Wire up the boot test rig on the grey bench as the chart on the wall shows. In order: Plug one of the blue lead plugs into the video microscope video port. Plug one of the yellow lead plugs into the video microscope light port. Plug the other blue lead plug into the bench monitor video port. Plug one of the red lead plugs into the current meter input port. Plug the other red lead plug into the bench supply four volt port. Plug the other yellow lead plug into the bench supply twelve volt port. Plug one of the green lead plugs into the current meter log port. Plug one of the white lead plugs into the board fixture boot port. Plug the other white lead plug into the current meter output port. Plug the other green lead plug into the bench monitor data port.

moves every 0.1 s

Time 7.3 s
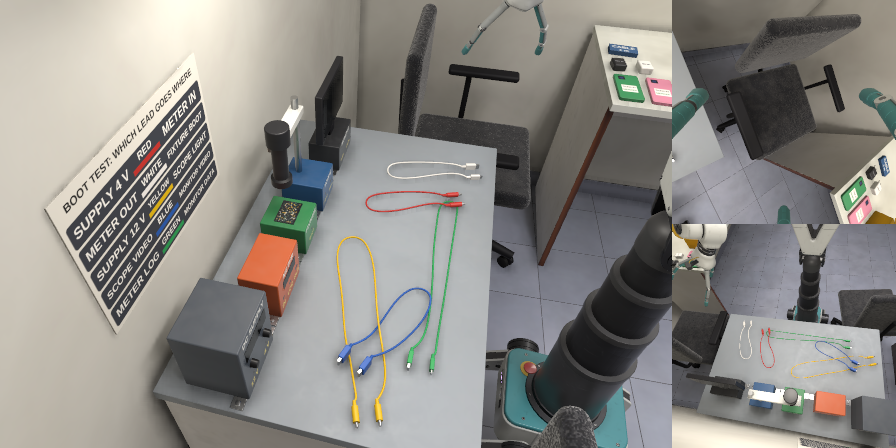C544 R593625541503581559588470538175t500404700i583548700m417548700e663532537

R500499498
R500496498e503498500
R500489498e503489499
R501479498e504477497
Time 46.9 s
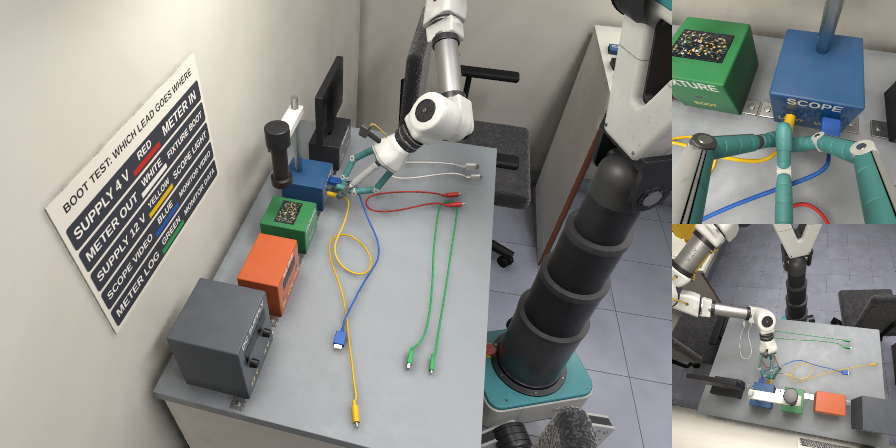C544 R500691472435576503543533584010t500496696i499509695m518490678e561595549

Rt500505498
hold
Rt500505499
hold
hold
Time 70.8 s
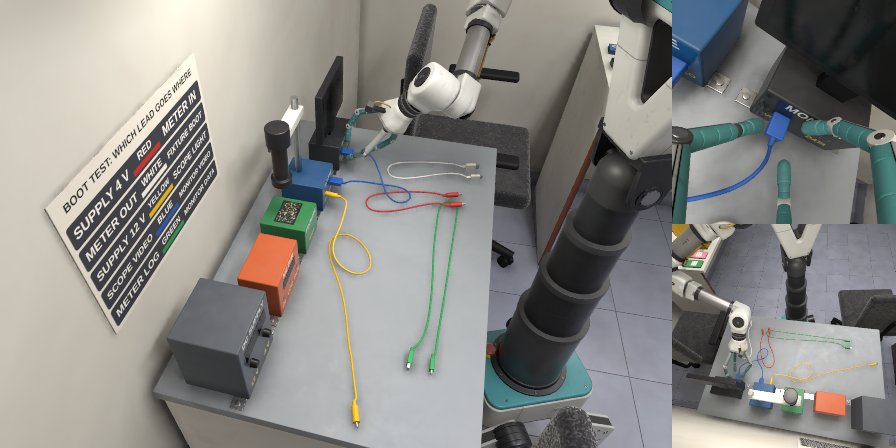C544 R509689515444578529532488594049t500468700i524515699m472516700e596598563

R507478496494513496500
R508480496492518494500i509502501
R509483495491521492500i504501500
R510485496491522492500i495498499
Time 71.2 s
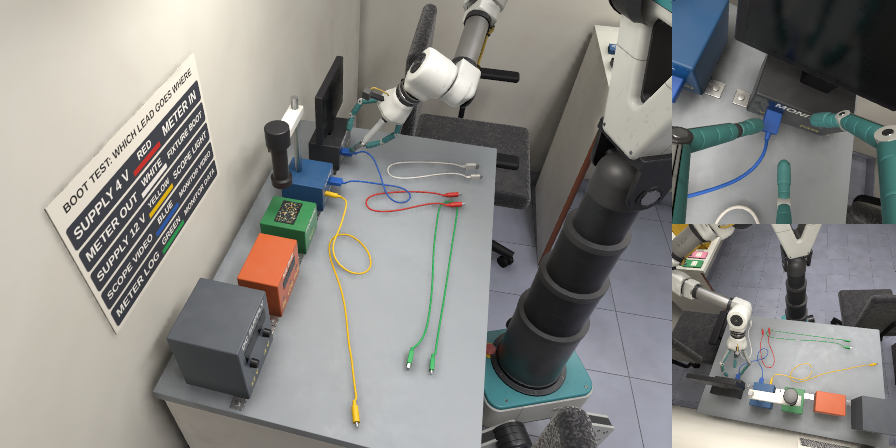C544 R511683515454583531546493588056t500468700i536519701m472516700e594597563

R511487496491523492500i492498499
R511488496492523492500i493498499
R511489496492523492500
R510490497493523492500
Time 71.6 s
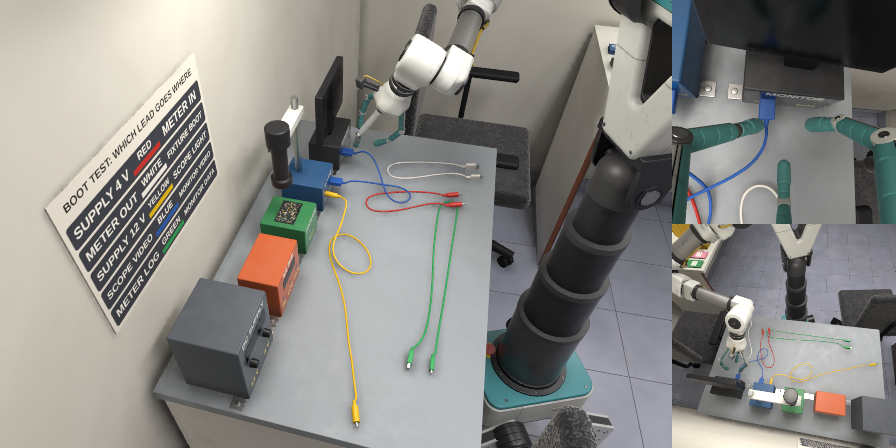C544 R516680514469590532567496575051t500468700i528516699m473516700e591599562

R511491498494524492500
R510492498494524493500
R511492497495524493500e495512493
R511493496495524493500e495512492
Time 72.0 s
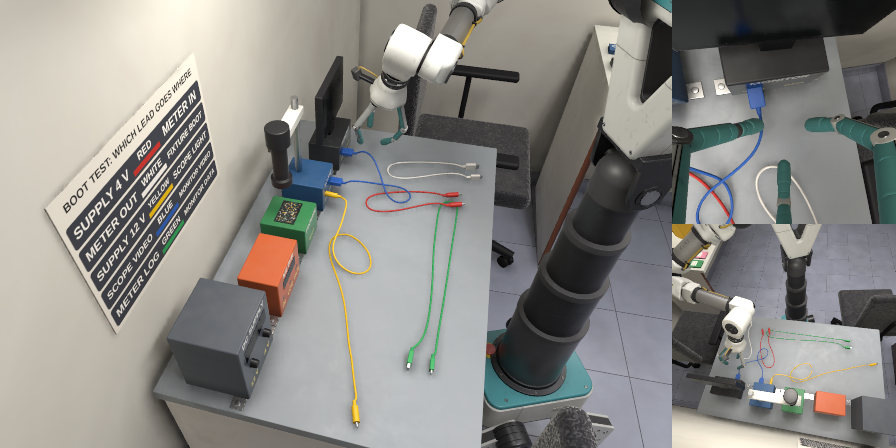C544 R520678514485594532583495555051t500468700i528516699m473516700e589602560

R511494495496525493500e491507494
R511495494497525494500e488500496
R510496494498525494500e485493499
R511496494498525495500e487491500
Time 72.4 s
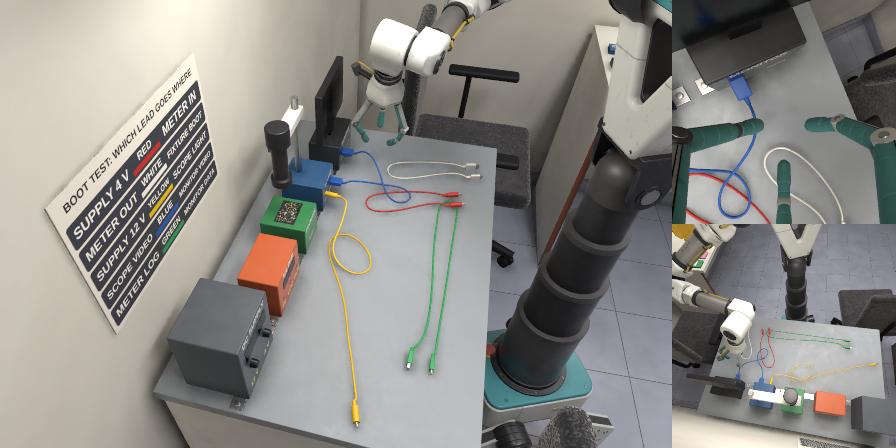C544 R524677512500595530595490531051t500468700i528516699m473516700e585604558

R511496493498525495500e487489501
R512496493499525495500e489490501
R512497493499525495500e489488502
R512497492500525496500e491488502
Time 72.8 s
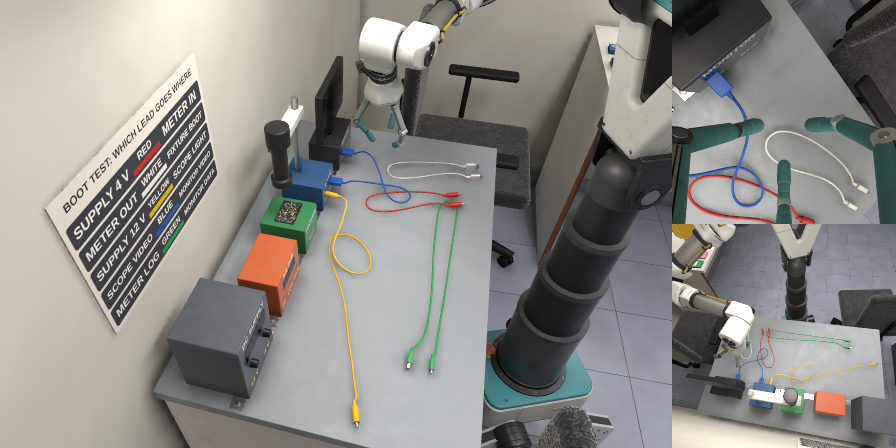C544 R528676510513596526599485504051t500468700i528516699m473516700e581601557

R512498492501526497500e491486503
R512497492502526498500e493488503
R513497492502526498500e496492502
R513497491502525499500e499496501
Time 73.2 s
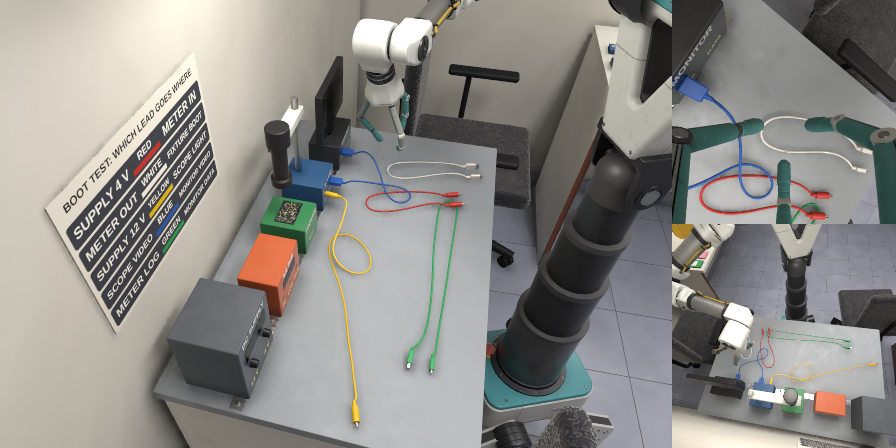C544 R532676507523595522595483476051t500468700i528516699m473516700e578598558

R514498491503525499500
R514498490504525500500e500496502
R515498490505525500500e499492503
R515498490505525501500e500491504
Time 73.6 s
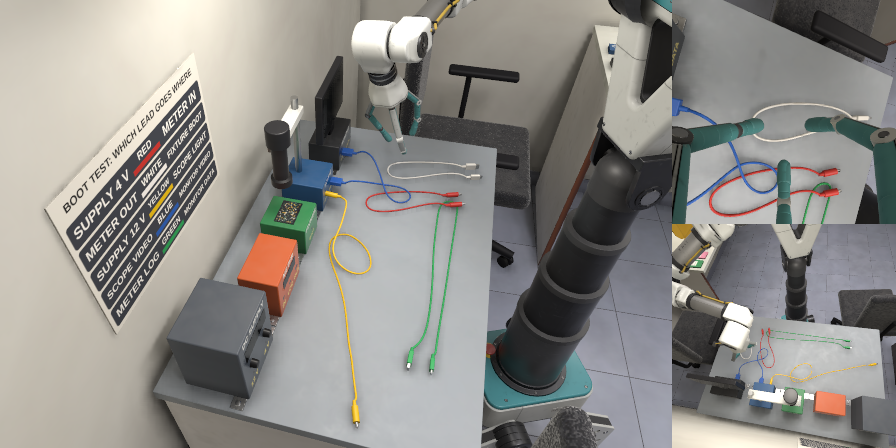C544 R537676505529594519585484450051t500468700i528516699m473516700e578598558

R515498490505525501500e501493503
R516498489506525501500
R517498488506525501500
R517498488507525501500
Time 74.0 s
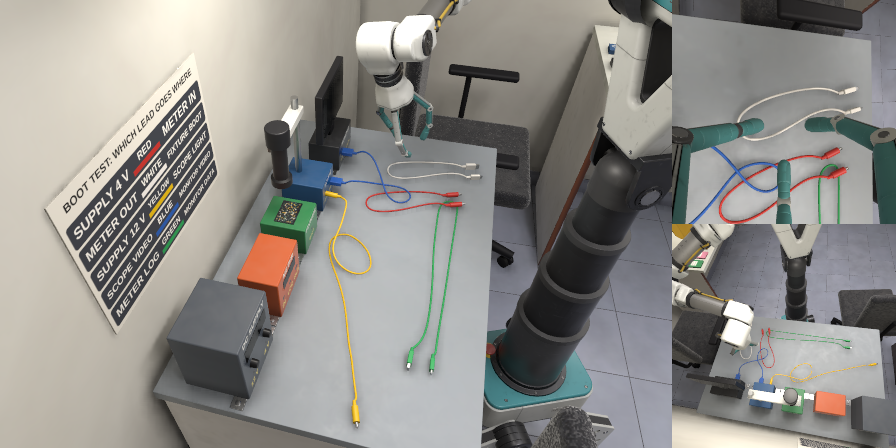C544 R542675501533593516568488428051t500468700i528516699m473516700e578597558

R517499487507525501500
R517500487507525501500
R517500486507525500500
R517501486508524499500
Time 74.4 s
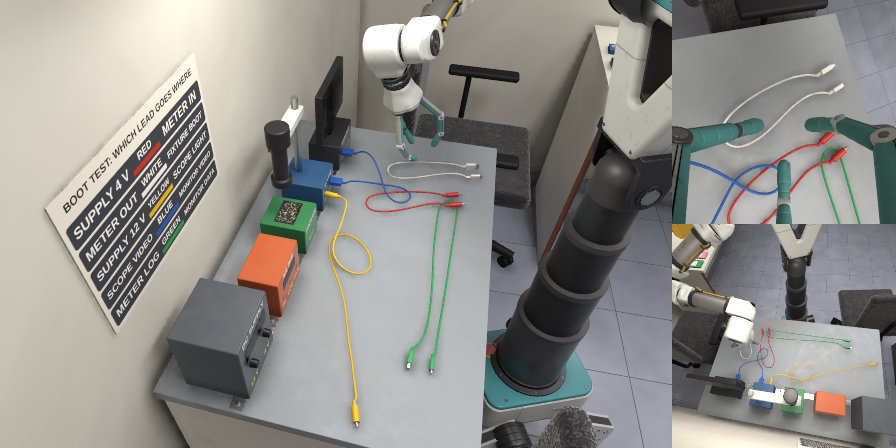C544 R547675497536592514546495411051t500468700i528516699m473516700e579598558

R517501486508524498500
R517502486509524496500e495501497
R516503485509524495500e493501497
R515505484509523494500e492505494
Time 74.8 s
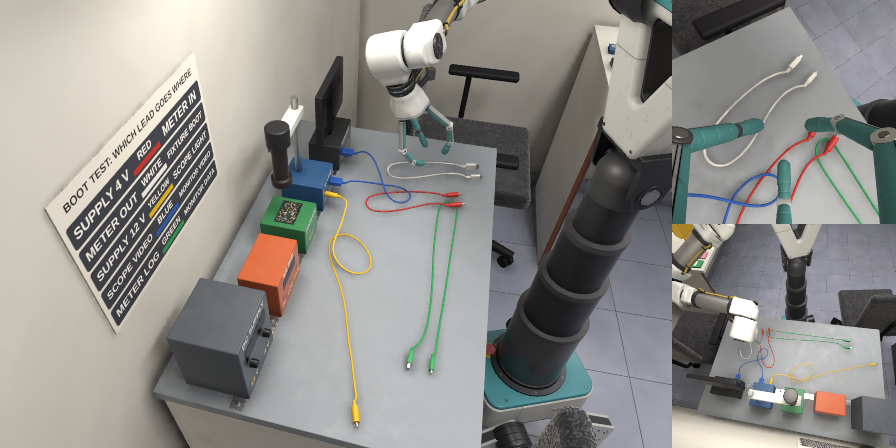C544 R553676493542590512521503402051t500468700i528516699m473516700e577600556

R514507483509523492500e490505493
R513509483509522491500e489506492
R511510483510522490500e487507490
R510513483510521489500e484507488
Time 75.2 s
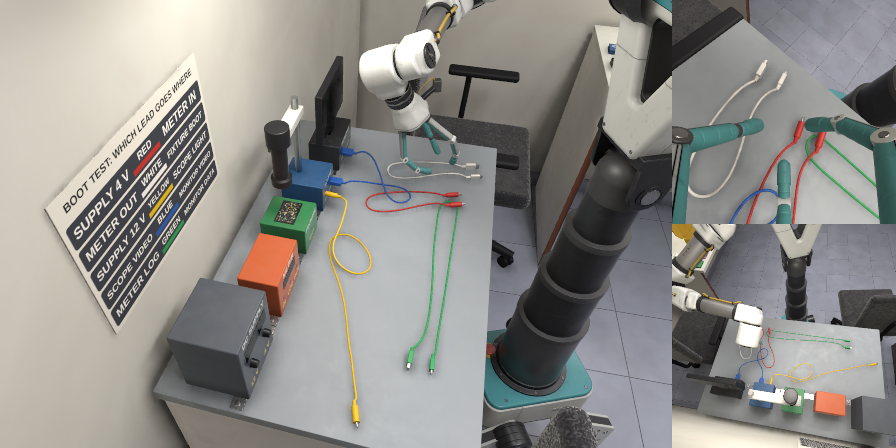C544 R557679488553584509497512401051t500468700i528516699m473516700e574603553

R509515483511520488500e484510486
R508518484511519487500e484511485
R507521486511518487500e485512484
R505523490511516488500e486511484
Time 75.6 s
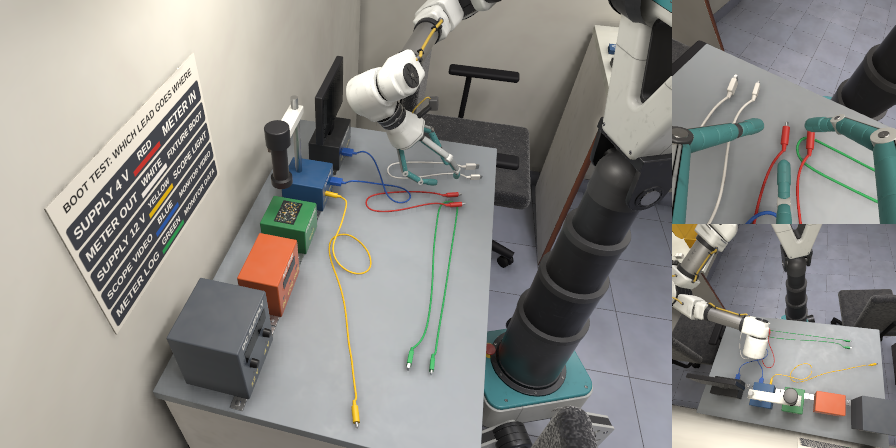C544 R561684483566575506478526406051t500468700i528516699m473516700e568607548

R502525494509513490500
R501521497507509493500
R501514498
hold
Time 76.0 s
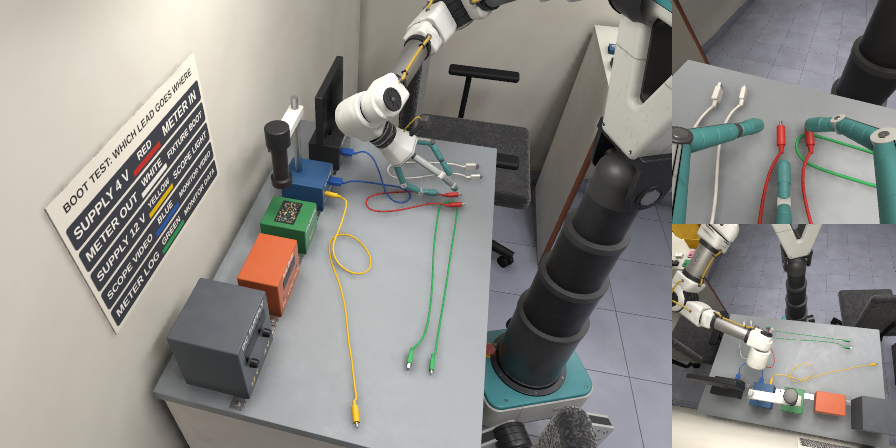C544 R562690481573568504471537412051t500468700i528516699m473516700e565610544

hold
hold
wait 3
R500499500
hold
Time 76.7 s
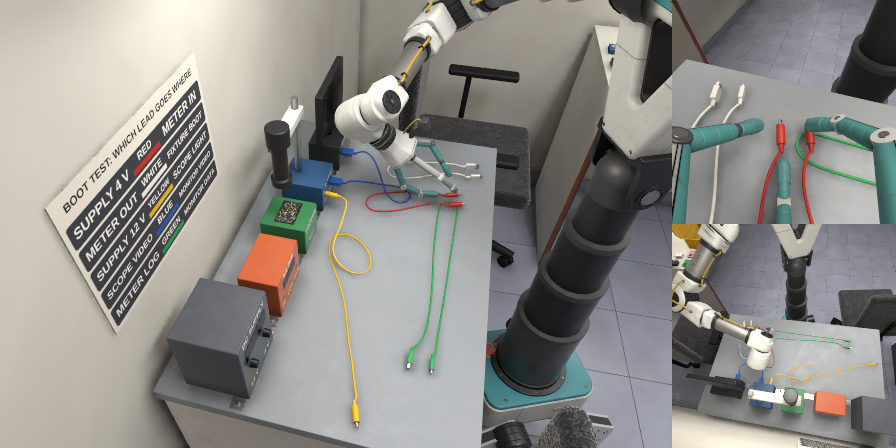C544 R561691481573568504470537412051t500468700i528516699m473516700e565610543

hold
hold
hold
Rt500512500i489494500m512493501
Rm522488494
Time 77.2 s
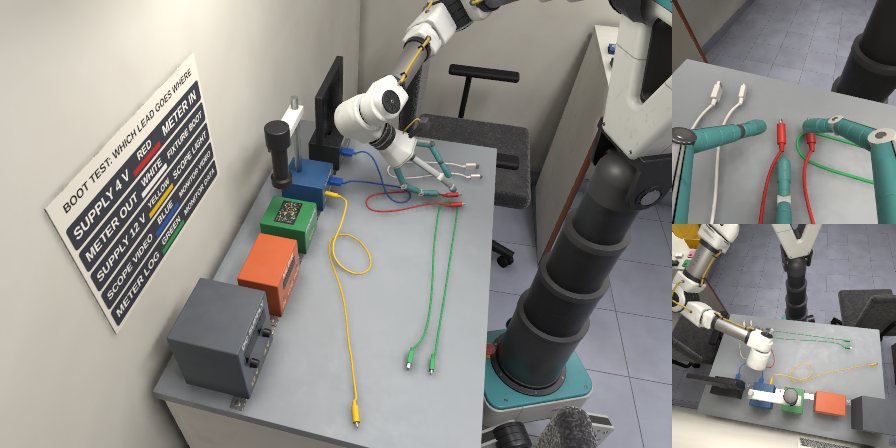C544 R561691481573568504470537412038t500475700i523513700m479512700e565610543

Rm522488493
Rm521488492
Rm520488490
Rm519489489
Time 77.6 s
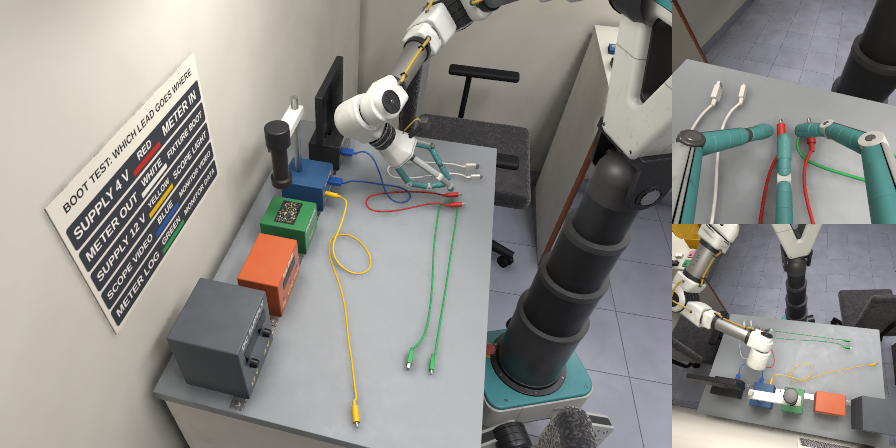C544 R561691481573568504470537412020t500480700i517510699m508496688e565610543

Rm512492490
Rm507496493
hold
Rm502499498
hold
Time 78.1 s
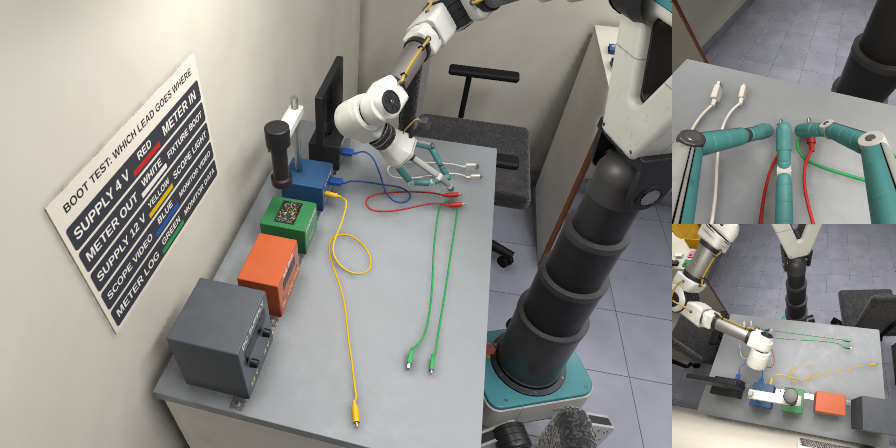C544 R561691481573568504470537412027t500480700i517510699m518490679e565610543

hold
R500509499502498501500
R499520499504496501500e492506490
R499527499504496501500e489506488
R499526500e490504490
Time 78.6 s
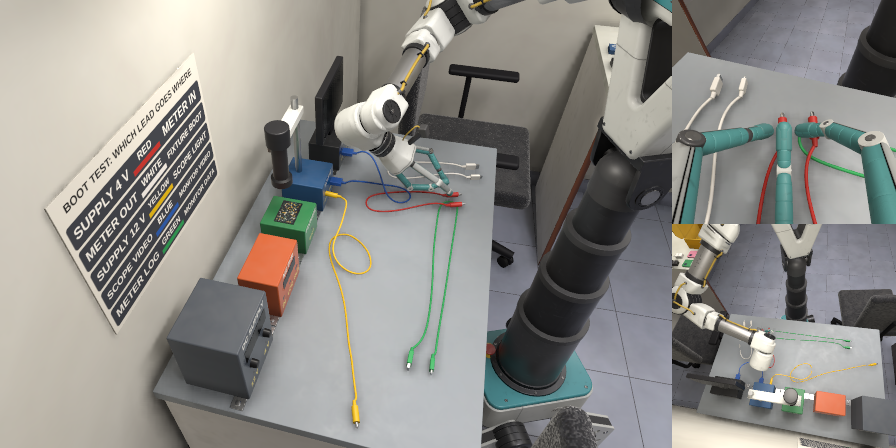C544 R561696481573568508473539412028t500480700i517510699m518490679e563612541

R501518500
R501509500
hold
hold
